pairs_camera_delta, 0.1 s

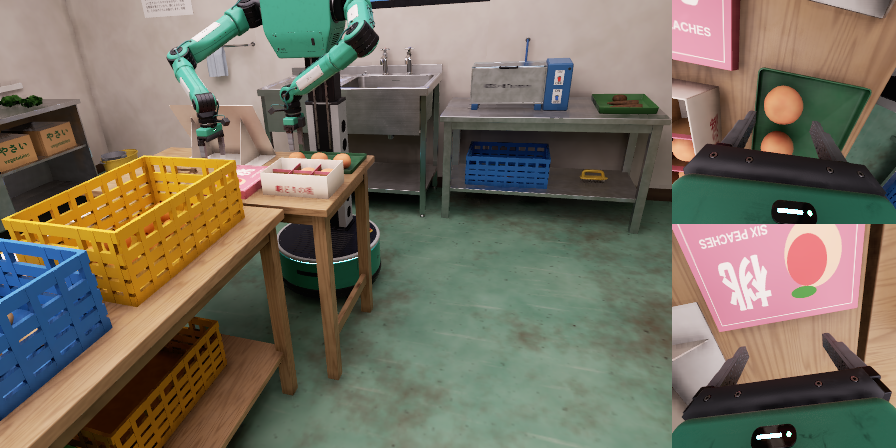R -479 -266 1849, 6 90 43, -34 42 -84, 110. L -165 -332 1959, 6 90 43, 33 -43 84, 80. Base. Camera 1435, -7 -90 -43

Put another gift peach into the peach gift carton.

R: position x=+0 y=+0 z=+0 grip=+1 | L: position x=+0 y=+17 z=+7
